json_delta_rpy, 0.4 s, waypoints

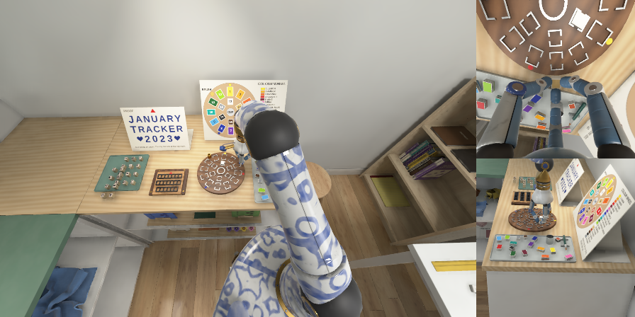R 449 340 61, 0 0 -100, 98 20 0, 13, tips 0 -15 146, 14 9 146, -11 6 145. Base. Camera 6 179 745, 52 22 -82, 39 -92 0

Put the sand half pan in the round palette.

{"arm": {"position": {"x": -42.7, "y": 46.5, "z": -10.5}, "rotation": {"roll": -0.4, "pitch": 0.4, "yaw": 3.3}, "grip": 0.00, "thumb": {"thumb_x": 0.0, "thumb_y": 5.0, "thumb_z": -2.1}, "index": {"index_x": -5.4, "index_y": -4.9, "index_z": -3.1}, "middle": {"middle_x": 2.2, "middle_y": -0.7, "middle_z": -1.1}}, "base": {"forward": 0.1, "left": 0.3, "turn_left": 0.0}}
